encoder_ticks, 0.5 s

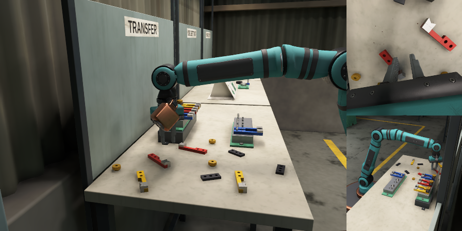R joints 18 16 82 0 83 -116, 781 -230 65, -1 0 -100, -99 -15 1, 27. Base. Camera 869 699 406, -11 -96 -26, -99 12 -2
2249,2226,2980,2046,2987,724,27,0,0,2048

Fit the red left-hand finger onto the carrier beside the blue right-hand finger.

2222,2276,2940,2049,2975,537,27,0,0,2048
